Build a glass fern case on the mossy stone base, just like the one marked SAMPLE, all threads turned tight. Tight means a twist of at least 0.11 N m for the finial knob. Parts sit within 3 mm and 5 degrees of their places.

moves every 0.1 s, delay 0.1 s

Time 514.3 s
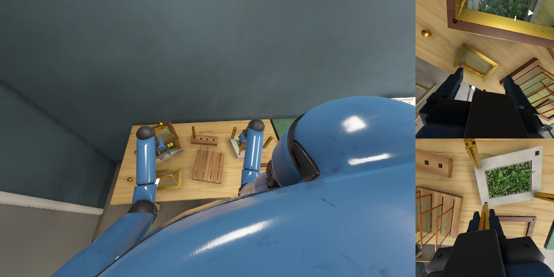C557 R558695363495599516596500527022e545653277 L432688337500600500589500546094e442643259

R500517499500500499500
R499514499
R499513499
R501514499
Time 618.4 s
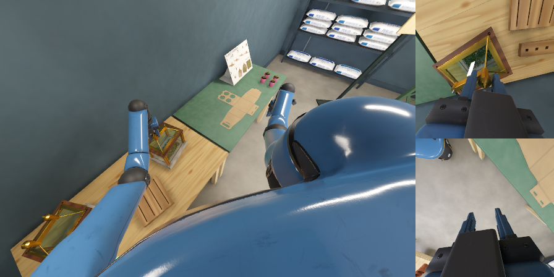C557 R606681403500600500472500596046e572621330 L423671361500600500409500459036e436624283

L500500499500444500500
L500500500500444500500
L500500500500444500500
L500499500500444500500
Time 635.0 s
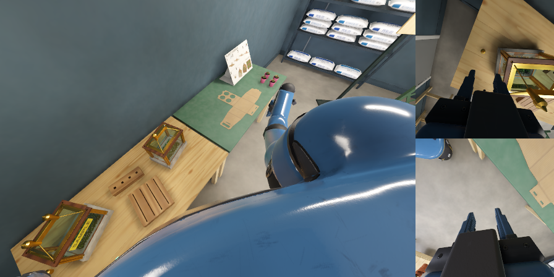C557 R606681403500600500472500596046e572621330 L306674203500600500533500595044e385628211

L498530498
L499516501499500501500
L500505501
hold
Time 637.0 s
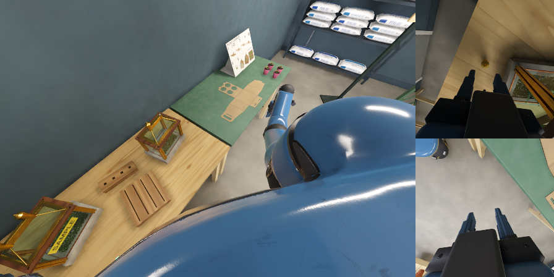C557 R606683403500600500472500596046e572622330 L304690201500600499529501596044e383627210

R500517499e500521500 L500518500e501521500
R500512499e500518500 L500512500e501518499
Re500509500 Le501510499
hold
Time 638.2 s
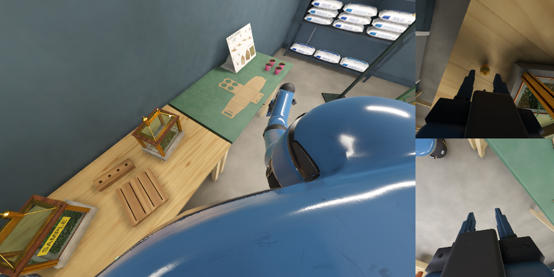C557 R606681403500600500472500596046e572621330 L304691201500600500530500595044e383626210

L500522500500501501500
L500516500
L500508500
hold
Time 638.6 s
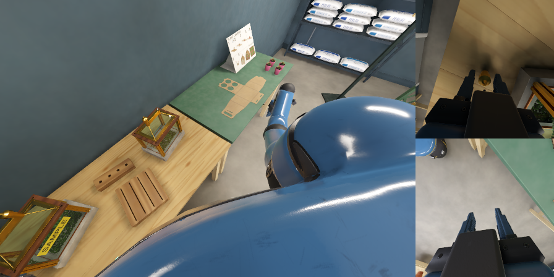C557 R606681403500600500472500596046e572621330 L304701201500600500532500595044e382625210

hold
L500500500500500500460
L500500500500500500460
L500499500500500500460
L500500500
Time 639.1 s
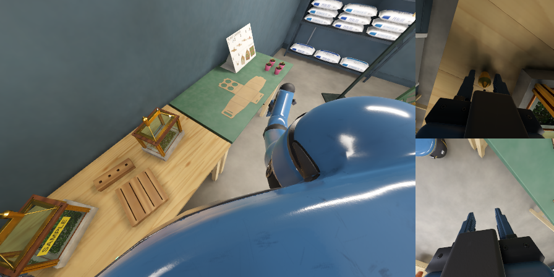C557 R606681403500600500472500596046e572621330 L304702201500600500532500595044e381624210

L500500500500500500469
hold
hold
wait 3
L500487500
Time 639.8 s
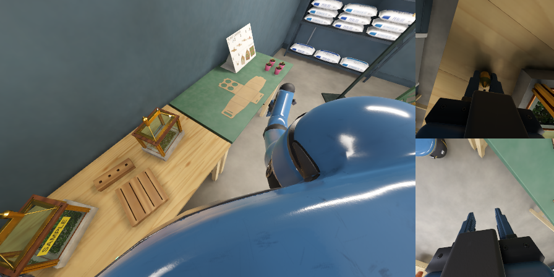C557 R606681403500600500472500596046e572621330 L304702201500600500532500595026e381624210

L499472501
L496460505501497500500
L493454510501493499500
L488453517502489499500
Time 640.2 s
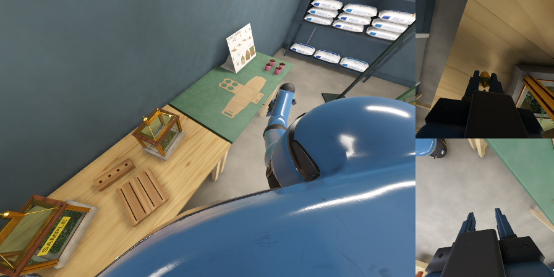C557 R606681403500600500472500596046e572621330 L303692202499600501530500595026e383626210

L484456524502486499500
L483463530502484499500
L483469535503482499500
L484475539503482500500
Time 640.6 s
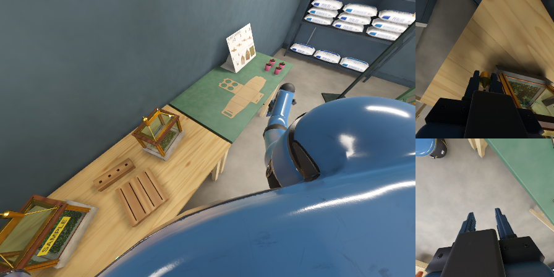C557 R606681403500600500472500596046e572621330 L298674211500600503513497599026e377619214

L486478542503482501500
L491481546503483501500
L495483550502484500500
L501487551502486500500
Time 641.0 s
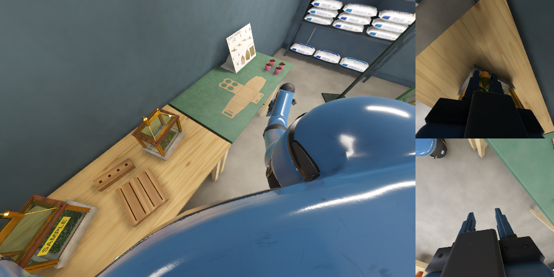C557 R606681403500600500472500596046e572621330 L291664228499600507486493599026e372612222

L506489551502488501500
L513492550501491500500
L517492549501493500500
L520493548501494500500
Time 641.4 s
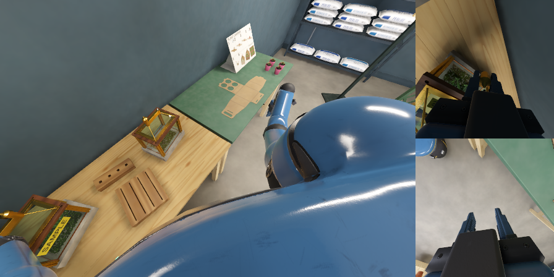C557 R606681403500600500472500596046e572621330 L294658254497600508465491593026e373612233

L524495547500496500500
L526495546500497500500
L527496545501496500500
L528495544501496500500
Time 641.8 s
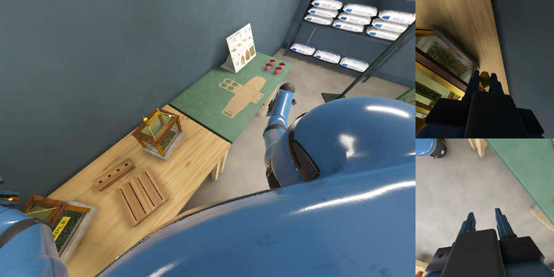C557 R606681403500600500472500596046e572621330 L302655273495600508459490591026e379617243

L530495543500497499500
L531494543500497499500
L532494542500496500500
L532494541500495500500
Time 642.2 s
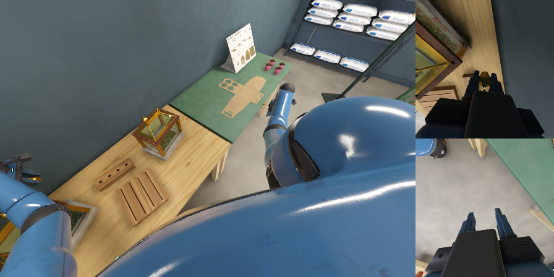C557 R606681403500600500472500596046e572621330 L315653292495600509454490588026e386619252

L533493541500495500500
L533492540501494500500
L534492539501493500500
L534491539501493500500
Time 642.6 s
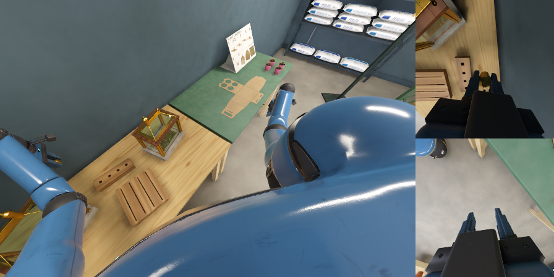C557 R606681403500600500472500596046e572621330 L331650313494599508446490583026e393620261

L534489539501492500500
L535489538500491500500
L536489537500490500500
L537488536501489500500
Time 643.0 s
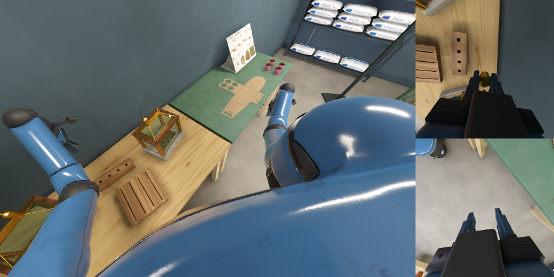C557 R606681403500600500472500596046e572621330 L345646328493599508437489577026e400619271

L537487536501489500500
L537487535501489500500
L538487534501489500500
L539487532500488500500
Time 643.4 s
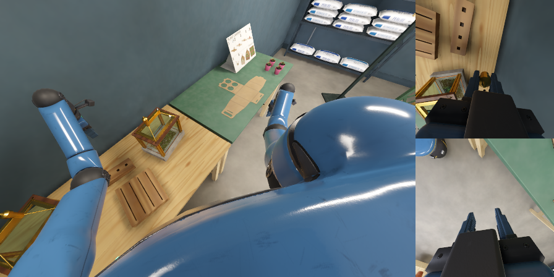C557 R606681403500600500472500596046e572621330 L363640347491599507424488563026e407614280

L540486531500488500500
L542487530500488499500
L543487529500488499500
L544486527500488499500
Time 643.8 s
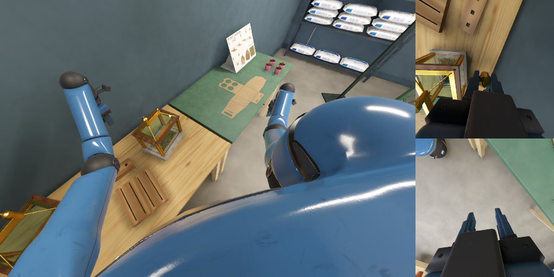C557 R606681403500600500472500596046e572621330 L381635361490599505413489548026e416607290

L545487524500488499500
L546488522500489498500
L547489521500489497500
L549490518499489497500
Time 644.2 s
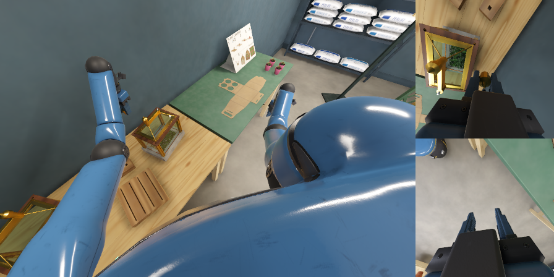C557 R606681403500600500472500596046e572621330 L401630372491600503406491532026e426599298

L551492516499490496500
L550496514500491496500
L547500511500492496500
L535506506500495497500
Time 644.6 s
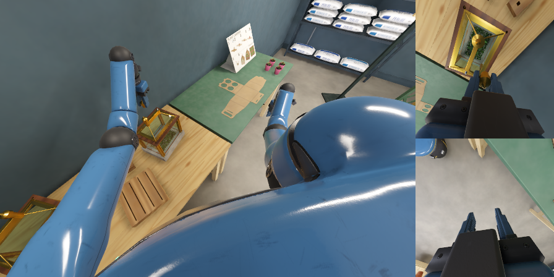C557 R606681403500600500472500596046e572621330 L423627379496600501401496516026e436590303

L521511503500497497500
L508509501
L502503500
hold
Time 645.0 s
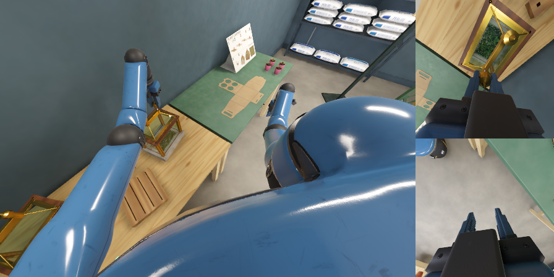C557 R606681403500600500472500596046e572621330 L434630382500600500401500511026e440590304

L500500499
hold
hold
L499506501
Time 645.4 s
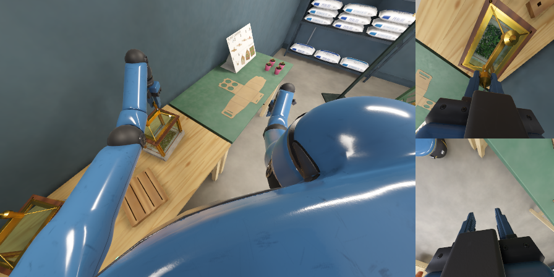C557 R606681403500600500472500596046e572621330 L434630381500600500401500511026e440590304

L498512502
L498513501499501501500
L499509500
L501504500500500500500
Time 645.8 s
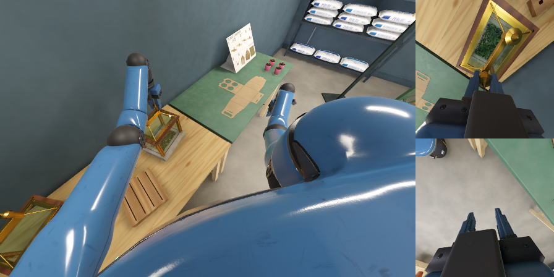C557 R606681403500600500472500596046e572621330 L434634382500600500401500511026e440590304

hold
L500502499
hold
hold
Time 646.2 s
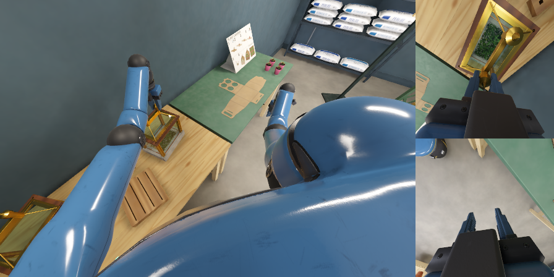C557 R606681403500600500472500596046e572621330 L433635382499600499401500511026e440590304

L500502500500523500500
L500502500500547500500
L500502499500555500500
L500502499500555500500
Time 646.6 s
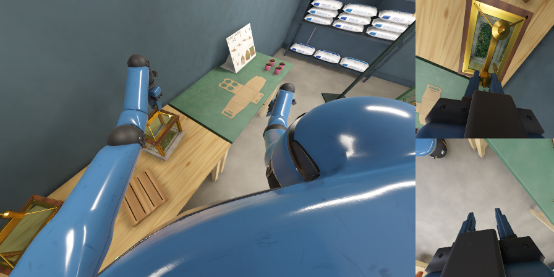C557 R606681403500600500472500596046e572621330 L433635382499600500406500535026e440590304

L500502500500556500500
L500502500500556500500
L500502499500555500500
L500502499499556500500
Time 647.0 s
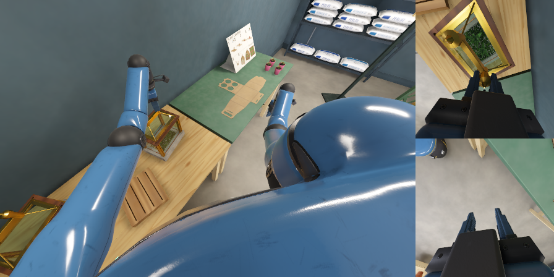C557 R606681403500600500472500596046e572621330 L433635382499600500474499596026e440591304

L500502500499556500500
L500502500500556500500
L500502499499555500500
L500502500499556500500
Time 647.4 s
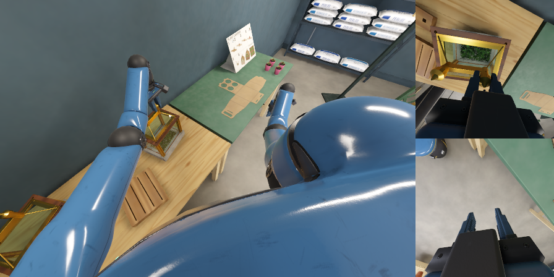C557 R606681403500600500472500596046e572621330 L433635382500600501555500584026e440591304

L500502500499556500500
L500502500499556500500
L500501500499555500500
L500501500500555500500
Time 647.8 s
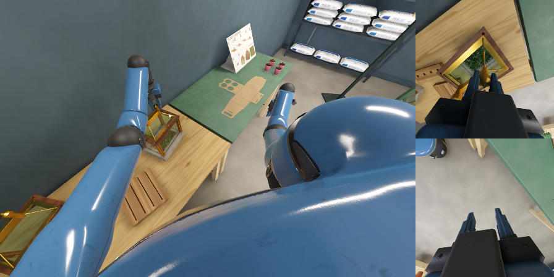C557 R606681403500600500472500596046e572621330 L433635382500600500599500515026e440591304

L500501500500556500500
L500501500500556500500
L500501500500555500500
L500501500500555500500
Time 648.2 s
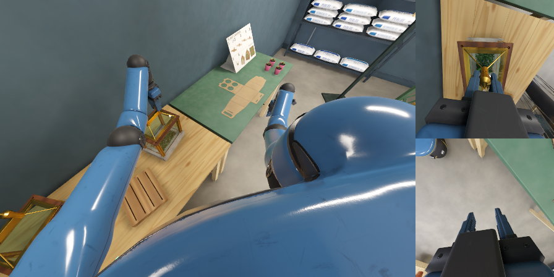C557 R606681403500600500472500596046e572621330 L433635382500600500576500436026e440591304

L500501500500555500500
L500501500500555500500
L501501500500555500500
L501501500500556500500
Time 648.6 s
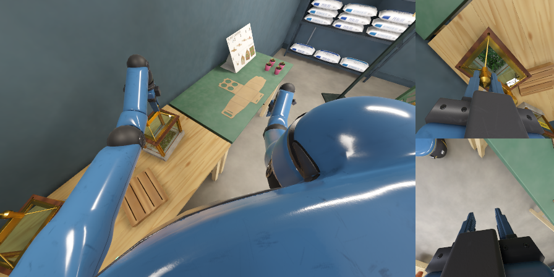C557 R606681403500600500472500596046e572621330 L433635382500600500503500400026e440590304

L500501500500555500500
L500501500500555500500
L501501500500556500500
L501501500500551500500
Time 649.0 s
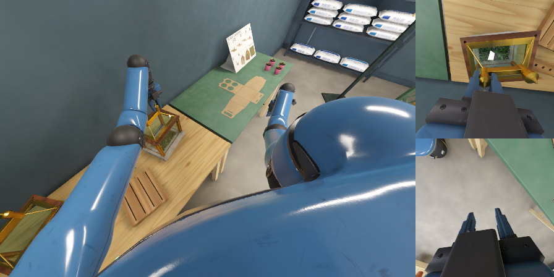C557 R606681403500600500472500596046e572621330 L433635382500600500427500432026e440590304

L500501500500531500500
L500501500500511500500
hold
hold
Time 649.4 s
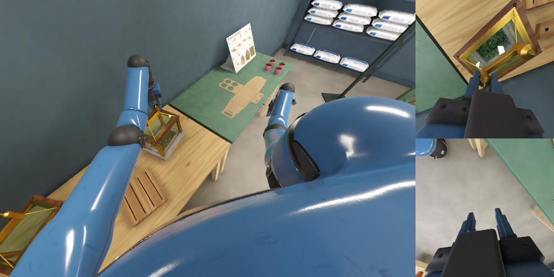C557 R606681403500600500472500596046e572621330 L433636382500600500403500474026e440590304

L500501500500500500510
hold
hold
hold
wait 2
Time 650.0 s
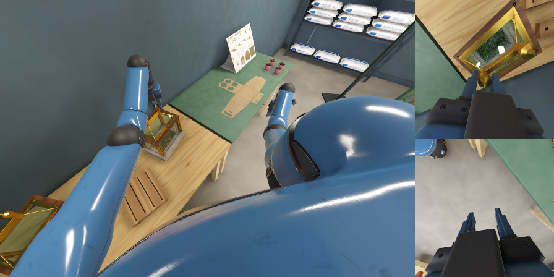C557 R606681403500600500472500596046e572621330 L433636382500600500403500475036e440590304

L500499499500496500500
L500499499500476500500
L500499499500454500500
L500499500500445500500
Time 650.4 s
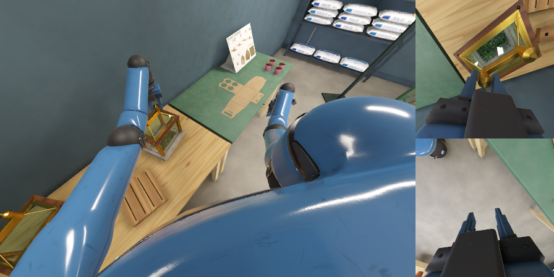C557 R606681403500600500472500596046e572621330 L433636382500600500408500460036e440590304

L500500500500443500500
L500500500500443501500
L500500500500443501500
L501499500500443500500
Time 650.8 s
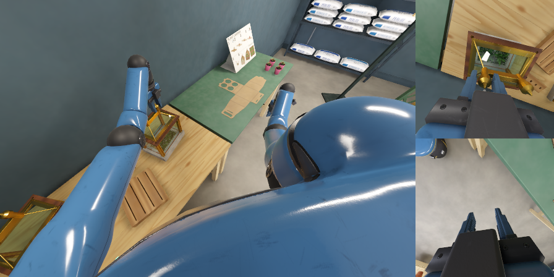C557 R606681403500600500472500596046e572621330 L433636382500600499471499404036e440590304

L500499499500443500500
L500499499500443500500
L500500500500443500500
L500499500500444500500
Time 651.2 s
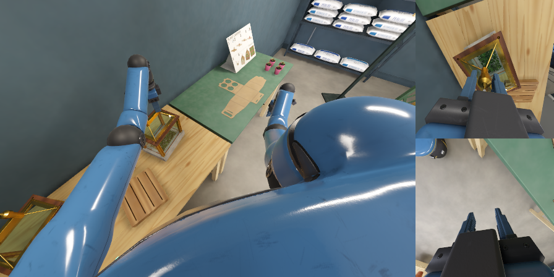C557 R606681403500600500472500596046e572621330 L434636382500600500555500416036e440590304

L500499500501444500500
L500500499500443500500
L500500499500443500500
L500499500500443500500
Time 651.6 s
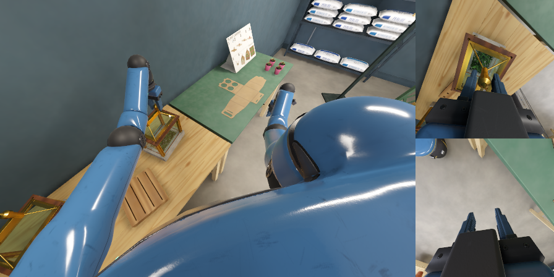C557 R606681403500600500472500596046e572621330 L434636382500600500597500477036e440590303

L500499500500443500500
L500499500500443500500
L500499499500443500500
L500499499500443500500
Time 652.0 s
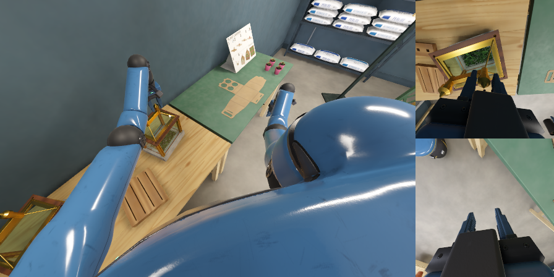C557 R606681403500600500472500596046e572621330 L434635382500600500573500569036e440590304

L500500500501443500500
L500500500501443500500
L500499500500444500500
L500499500500443500500
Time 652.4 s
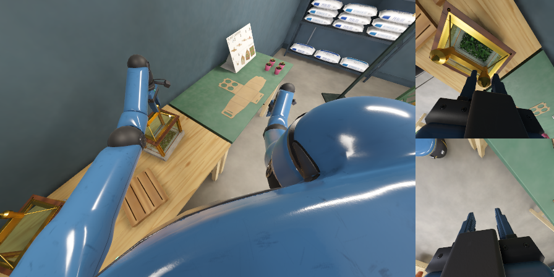C557 R606681403500600500472500596046e572621330 L434635382500600501494499600036e440591303

L500499499500447500464
L500500499500468500500
L500500500500489500500
hold
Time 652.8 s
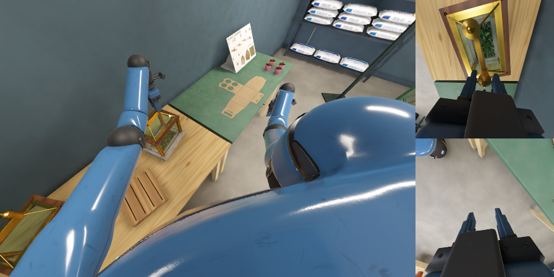C557 R606681403500600500472500596046e572621330 L434635382500600500431500572036e440591303

hold
hold
hold
hold
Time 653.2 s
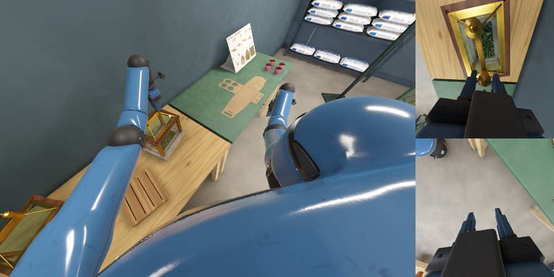C557 R606681403500600500472500596046e572621330 L434635382500600500430500571033e440590304

hold
hold
L500499499500504500500
L500499499500524500500
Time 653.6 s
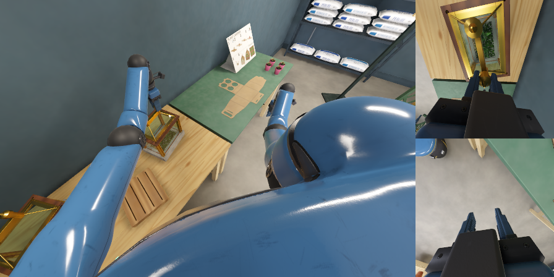C557 R606681403500600500472500596046e572621330 L434635382500600500430500572026e440590304

L500499500500545500500
L500499500500555500500
L499500500500557500500
L499500500500557500500
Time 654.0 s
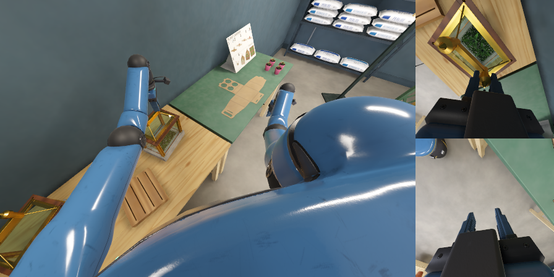C557 R606681403500600500472500596046e572621330 L434635382500600500491500600026e440591304

L500500500500557500500
L500500500500557500500
L500500500500557500500
L500500500500557500500
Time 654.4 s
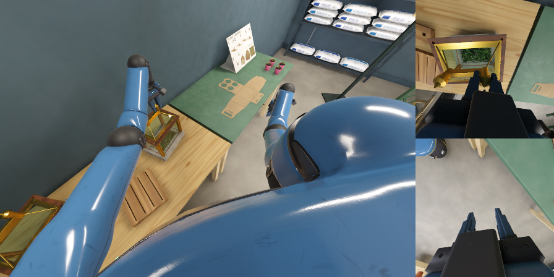C557 R606681403500600500472500596046e572621330 L434635382500600500570500571026e440591304

L500500500500557500500
L500500500500557500500
L500500500500557500500
L500500500500557500500
